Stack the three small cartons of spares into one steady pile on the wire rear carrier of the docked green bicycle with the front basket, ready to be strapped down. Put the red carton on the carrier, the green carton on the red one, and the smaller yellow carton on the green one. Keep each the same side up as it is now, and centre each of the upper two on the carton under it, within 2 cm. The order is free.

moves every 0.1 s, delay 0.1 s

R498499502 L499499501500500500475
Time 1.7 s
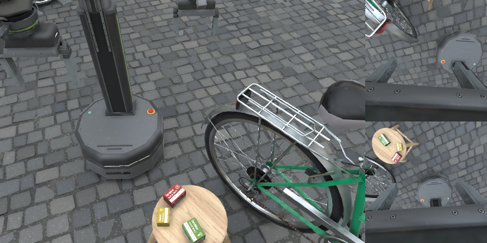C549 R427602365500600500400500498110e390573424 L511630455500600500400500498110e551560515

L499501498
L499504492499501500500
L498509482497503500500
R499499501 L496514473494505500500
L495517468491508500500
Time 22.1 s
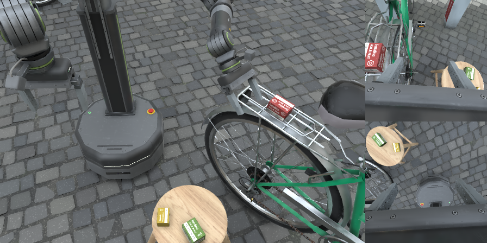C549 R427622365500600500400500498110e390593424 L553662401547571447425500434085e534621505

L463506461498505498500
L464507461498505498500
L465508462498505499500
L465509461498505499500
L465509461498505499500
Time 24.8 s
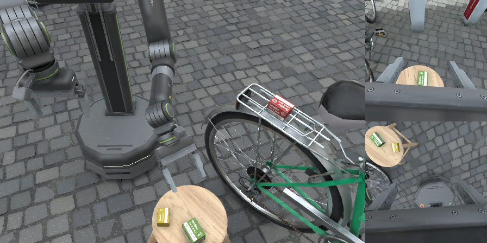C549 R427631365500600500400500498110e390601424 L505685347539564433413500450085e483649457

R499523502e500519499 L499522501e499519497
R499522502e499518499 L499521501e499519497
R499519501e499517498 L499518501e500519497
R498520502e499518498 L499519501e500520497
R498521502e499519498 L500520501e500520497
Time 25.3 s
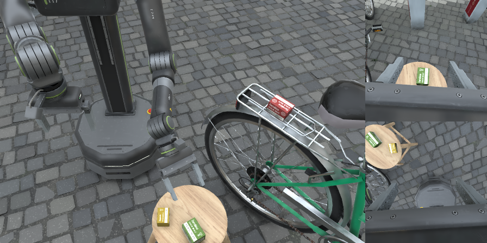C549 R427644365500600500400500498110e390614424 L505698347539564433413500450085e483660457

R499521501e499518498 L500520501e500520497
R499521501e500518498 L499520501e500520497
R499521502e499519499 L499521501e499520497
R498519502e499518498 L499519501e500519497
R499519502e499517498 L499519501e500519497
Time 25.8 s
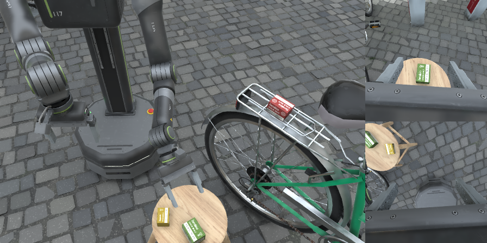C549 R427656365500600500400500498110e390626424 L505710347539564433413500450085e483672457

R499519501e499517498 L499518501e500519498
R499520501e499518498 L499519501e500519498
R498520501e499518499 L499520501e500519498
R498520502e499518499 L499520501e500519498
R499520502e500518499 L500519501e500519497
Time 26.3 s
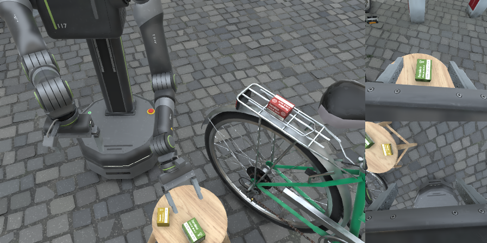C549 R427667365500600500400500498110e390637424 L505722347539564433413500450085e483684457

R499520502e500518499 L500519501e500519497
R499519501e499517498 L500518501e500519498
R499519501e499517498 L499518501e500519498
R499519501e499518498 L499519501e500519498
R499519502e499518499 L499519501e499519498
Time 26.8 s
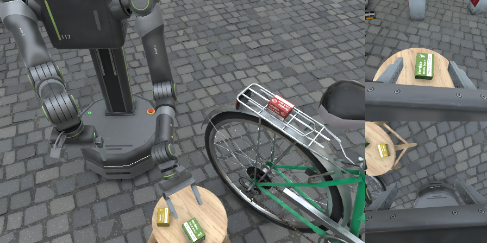C549 R427679365500600500400500498110e390649424 L505733347539564433413500450085e483695457

R499519502e499518499 L499519500e499519497
R499519501e499518498 L499518500e500519497
R499517501e499517498 L499516501e500520498
R499513501e499514497 L500512501e501518498
R499508501e499509498 L500508501e501512498
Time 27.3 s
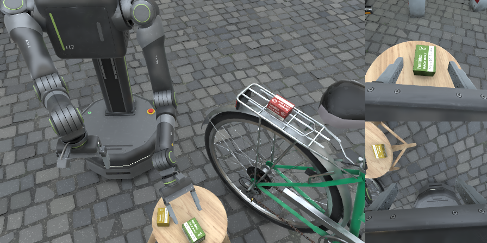C549 R427690365500600500400500498110e390660424 L505744347539564433413500450085e483707457

R498504501 L500504501e500505498
hold
R499500502
hold
hold
R499500501
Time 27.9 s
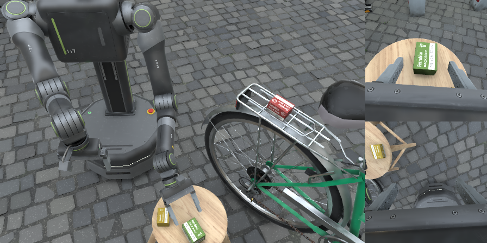C549 R427692365500600500400500498110e390663424 L505747347539564433413500450085e483711457

L501503496
L506510487
L510515481
L510518482500501500500
L508518487
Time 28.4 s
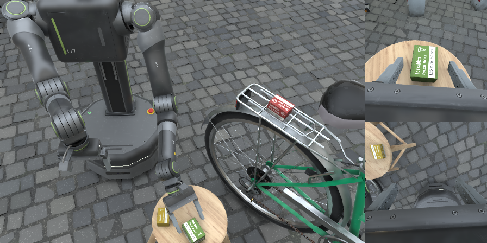C549 R427692365500600500400500498110e390663424 L508752341539564433413500450085e483707451

L505514492
L502509496
hold
hold
hold
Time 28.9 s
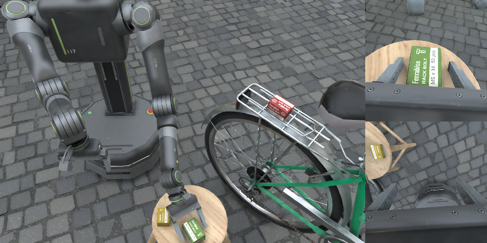C549 R427692365500600500400500498110e390663424 L511758337538564433413500451085e483701444

L500499501
hold
hold
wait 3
L500497501
hold
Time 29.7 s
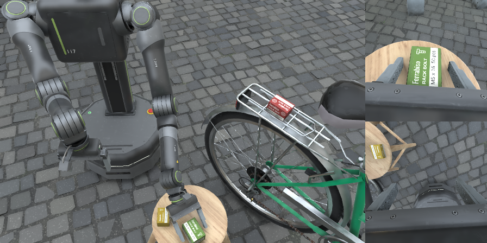C549 R427692365500600500400500498110e390663424 L511758337538564433413500451085e483701444

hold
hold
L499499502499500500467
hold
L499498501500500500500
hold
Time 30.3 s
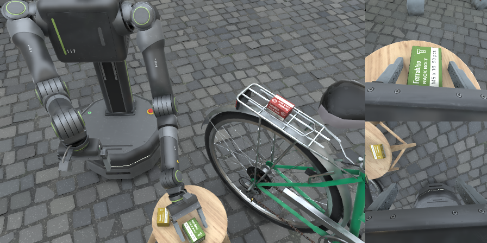C549 R427692365500600500400500498110e390663424 L511758337538563433413500451080e483702444

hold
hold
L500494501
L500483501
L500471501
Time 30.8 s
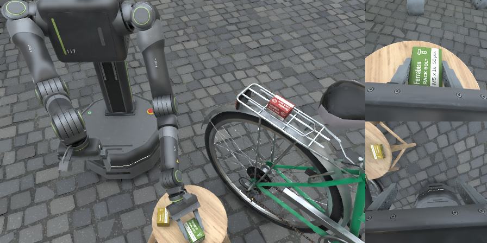C549 R427692365500600500400500498110e390663424 L511758337538564433413500451054e483702444

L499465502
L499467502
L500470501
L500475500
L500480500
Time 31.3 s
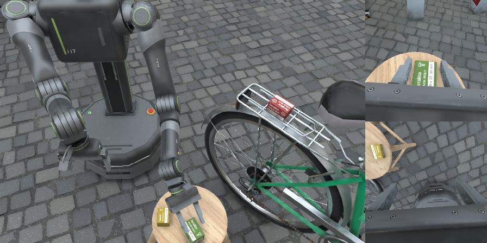C549 R427692365500600500400500498110e390663424 L511742337538563433413500451052e486703448

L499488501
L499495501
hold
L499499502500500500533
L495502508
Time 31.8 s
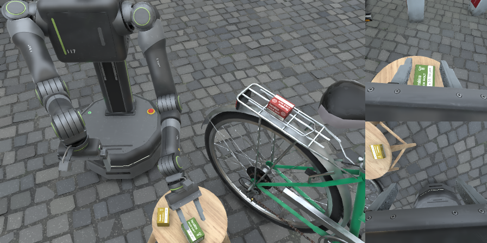C549 R427692365500600500400500498110e390663424 L511736337538564433413500451052e487703448

L491506514
L489511516
L489515516
L491515514
L493514512
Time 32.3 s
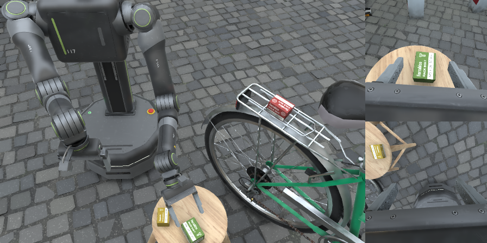C549 R427692365500600500400500498110e390663424 L506742345538564433413500451085e485708454

L495510509
L496506506
L497503503
hold
hold
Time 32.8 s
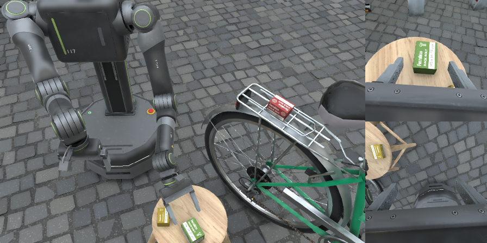C549 R427692365500600500400500498110e390663424 L504747348538564433413500451085e483711458

hold
L506506491500501500500
L511513482
L511518480
L509518484
L507515489
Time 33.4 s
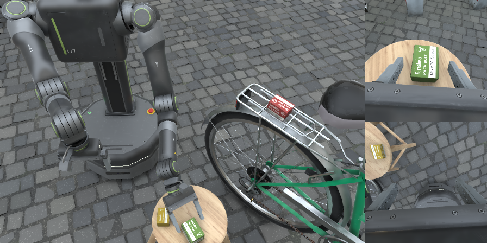C549 R427692365500600500400500498110e390663424 L508753341537564433413500451085e483706451

L504511494
L501505498
hold
hold
L499498501500500500467
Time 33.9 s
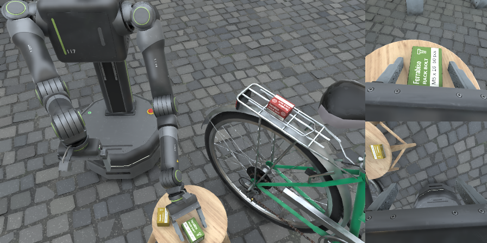C549 R427692365500600500400500498110e390663424 L510758337537564433413500451085e483702445

hold
hold
hold
hold
hold
hold
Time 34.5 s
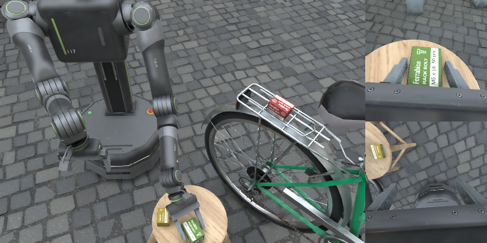C549 R427692365500600500400500498110e390663424 L510758337537564433413500451063e483702445

hold
L500496501
L500487501
L500476501
L499468501
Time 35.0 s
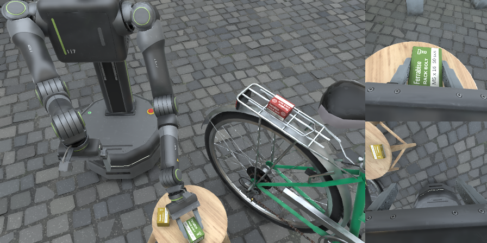C549 R427692365500600500400500498110e390663424 L510755337537564433413500451054e483702445

L499465501
L499466501
L500471501
L500477501
L499482501
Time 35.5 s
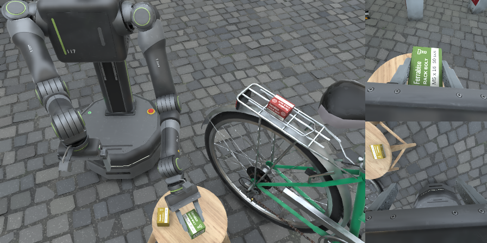C549 R427692365500600500400500498110e390663424 L510739338537564433413500451054e487704448

L499490501
hold
hold
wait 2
R499498502 L499497501
R499495502e500493499 L499494501e500495499
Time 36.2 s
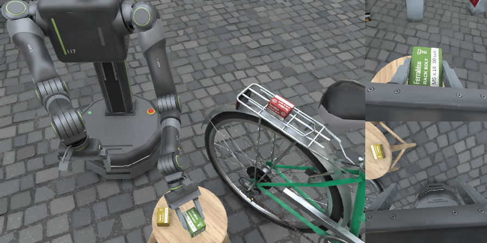C549 R427692365500600500400500498110e390663424 L510736338537564433413500451054e487703448

R499491501e499489499 L500490501e500491499
R499487501e499485498 L500486501e500486498
R498484501e499481499 L499483501e499482498
R498480502e499478499 L499479501e499479498
R499477502e500476498 L499475501e500478498
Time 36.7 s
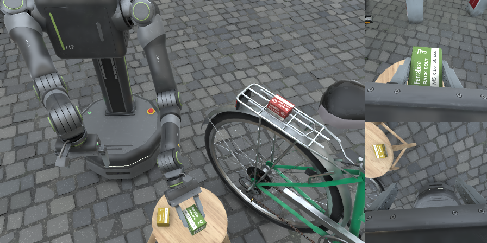C549 R427686365500600500400500498110e390658424 L510729337537564433413500451054e487698448

R499474502e500474497 L499472501e501479498
R499476501e500475497 L500475501e500479498
R499480501e499477498 L500479501e500479498
R499481502e499478499 L499480501e499479498
R498480502e499478499 L499478501e499479498
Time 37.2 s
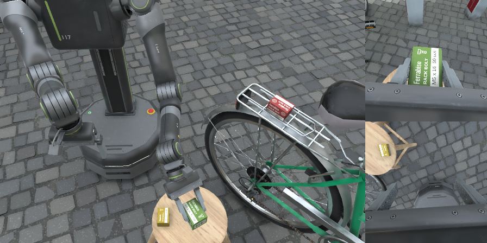C549 R427673365500600500400500498110e390646423 L510717338537564433413500451054e488687448

R498480502e499478499 L499479501e499479498
R499479502e499477498 L499479501e499479498
R499480501e500477498 L499479501e499479498
R499481501e500477498 L499479501e499479498
R498481502e499478499 L499479501e499479498
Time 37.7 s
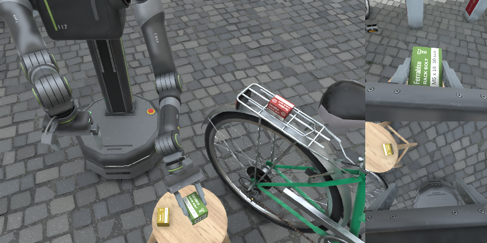C549 R427663365500600500400500498110e390635423 L510706337537564433413500451054e488676448

R499479502e500477498 L499478501e499479498
R499479502e500477498 L499478501e500479498
R499479502e499477498 L499479501e500479498
R498480502e499477498 L499479501e499479498
R498481501e499477498 L499479501e499479498
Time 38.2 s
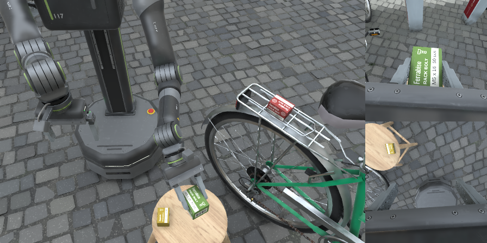C549 R427652365500600500400500498110e390625423 L510695337537564433413500451054e488666448

R498481501e499478498 L499480502e499479498
R499479502e500477498 L499478502e500479498
R499479502e500477498 L499478501e500479498
R499481502e500478499 L500480501e499479497
R498481502e499477498 L500480501e499479498
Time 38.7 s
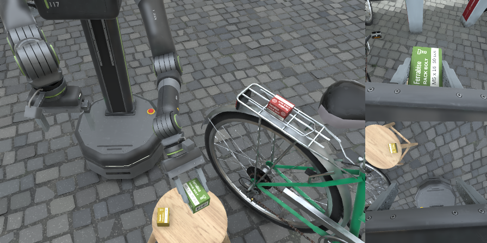C549 R427641365500600500400500498110e390614423 L510685338537564433413500451054e488655448

R498480502e499477498 L499478501e499479498
R499480502e499477498 L499478501e499479498
R499480502e500477498 L499479501e499479498
R499481502e500477498 L499480501e499479498
R498480502e499477498 L499479501e499479498
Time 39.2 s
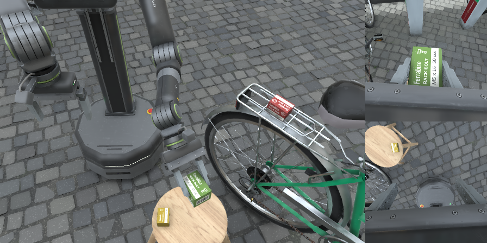C549 R427630365500600500400500498110e390604424 L510674337537564433413500451054e488644448

R498481502e499477498 L499480501e499479498
R498481502e499477498 L499480502e499479498
R499481502e499477498 L499480502e499479498
R499483502e500478499 L499481501e499479497
R498487502e499480499 L499485501e498480497
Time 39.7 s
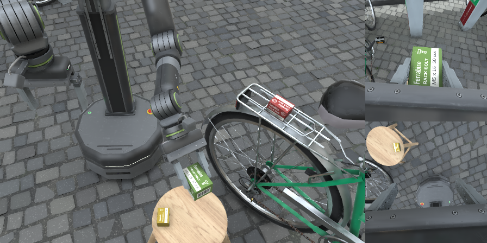C549 R427620365500600500400500498110e390593424 L510664338537564433413500451054e488634448

R498491502e499485499 L498489501e498486497
R499494502 Le499493497
hold
R499498501
hold
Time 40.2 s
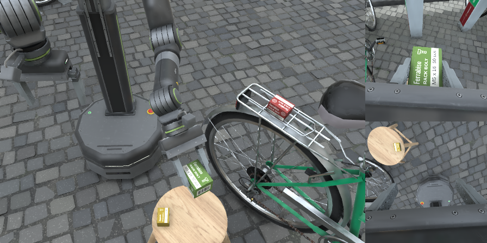C549 R427617365500600500400500498110e390589424 L510661337537564433413500451054e487629448

hold
L500496503
L504492509
L509488517
L515486526499499500500
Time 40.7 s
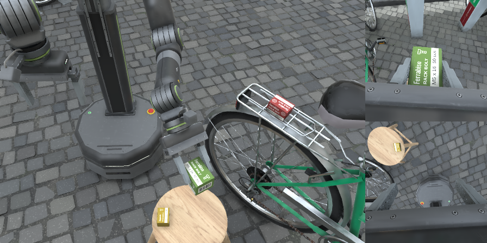C549 R427617365500600500400500498110e390588424 L512659340537564433413500451054e488629450

L520488534500498500500
L524489539501497500500
L526489542501496500500
L527490543501496500500
L527491544501496500500
